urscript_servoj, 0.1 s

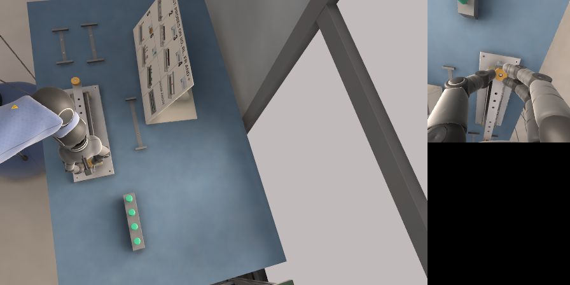R joints 127 57 -130 121 -74 12 -57, 631 -395 962, -1 -1 -100, -91 -42 1, 13, tips 0 -17 175, 15 17 177, -15 19 177. Torso joints 650. Base. Camera 876 -682 2002, 13 36 -93, 99 6 16
servoj([2.2165, 0.9994, -2.2722, 2.1122, -1.2938, 0.2117, -0.9878])
rq_move(233)
set_thumb([0.000, -0.017, 0.175])
set_index([0.015, 0.017, 0.177])
set_middle([-0.015, 0.019, 0.177])
set_torso([0.650])
set_base([0.000, 0.000, 0.0000])

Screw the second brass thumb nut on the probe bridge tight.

servoj([2.2064, 1.0109, -2.2534, 2.1168, -1.3025, 0.2042, -0.5715])
rq_move(255)
set_thumb([0.000, 0.005, 0.164])
set_index([0.015, 0.000, 0.170])
set_middle([-0.015, 0.001, 0.170])
set_torso([0.651])
set_base([0.000, 0.000, 0.0002])
